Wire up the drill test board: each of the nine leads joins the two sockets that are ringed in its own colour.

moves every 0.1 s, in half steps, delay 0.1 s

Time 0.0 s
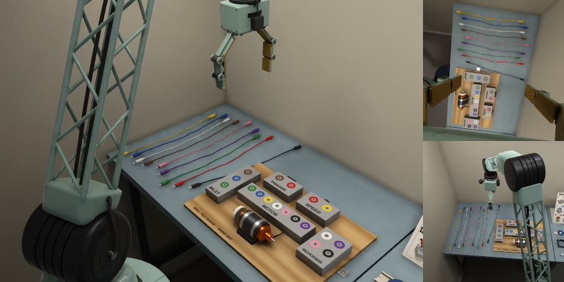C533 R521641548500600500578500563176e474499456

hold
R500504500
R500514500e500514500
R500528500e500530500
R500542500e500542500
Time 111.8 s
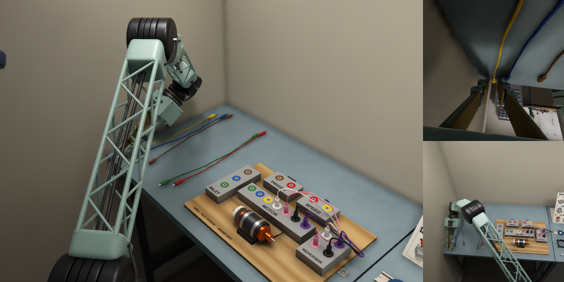C533 R414719575432554450559500419024e457599526

hold
R500500500500500500476
hold
hold
hold
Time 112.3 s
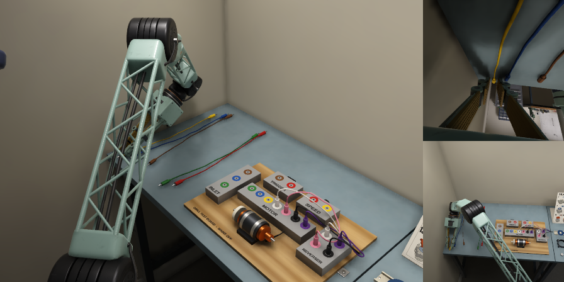C533 R414719575432554451559500419018e458599526

hold
hold
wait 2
R502488502
R507472507
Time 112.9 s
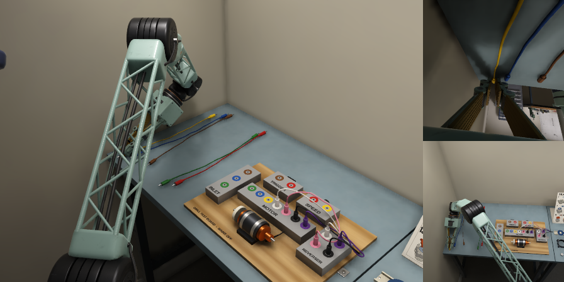C533 R414719575432554451559500419011e458599526

R525450520505498495500
R546432535508498489500
R571416554515500479500
R590410571522500470500
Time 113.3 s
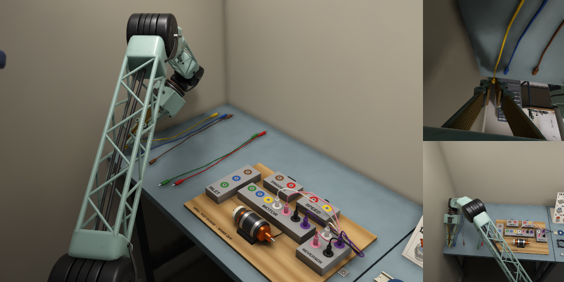C533 R419710579435558452559500420011e459595523

R606408583530498461500
R613408590535498452500
R616406593540498447500
R614408594544498443500
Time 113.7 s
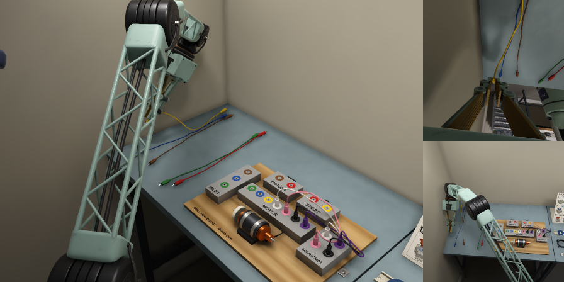C533 R440691596453581464560500420011e460584516

R610408592547498438500
R607406590549498436500
R603400587549498438500
R598392582547498440500
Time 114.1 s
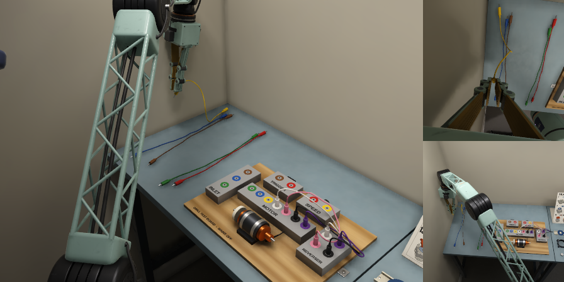C533 R463672614488599491561500421011e455571507

R582384568544496445500
R563384555541498449500
R542396538534498458500
R526416526525498468500
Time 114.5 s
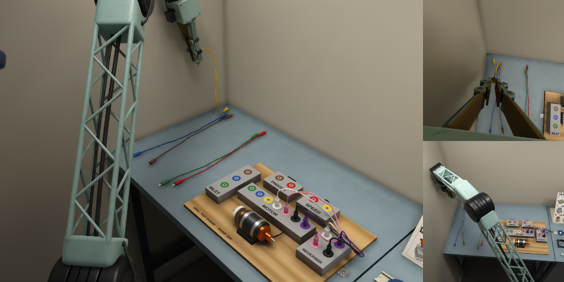C533 R481649628524595519562500421011e449558496

R514444514517500479500
R503470504510502486500
R498488500
hold
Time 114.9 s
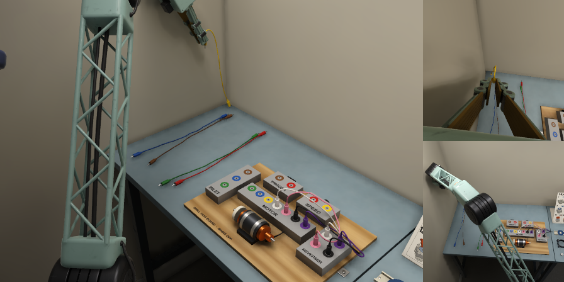C533 R485635632538587531562500421011e444551489

hold
R500500500
hold
hold
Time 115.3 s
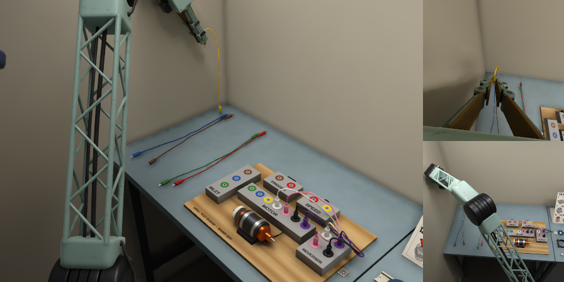C533 R485635632540586531562500421011e443551488

R504488497502502500500
R507472495502506498500
R515448490502508498500
R524434486502510498500
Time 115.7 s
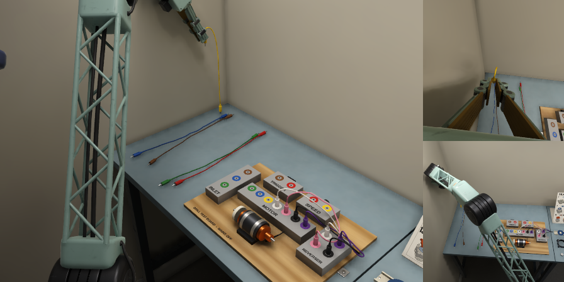C533 R485632631541586531560500420011e443550488

R539442476500510498500
R548468472500512498500
R560492468502516498500
R569500461501518496500
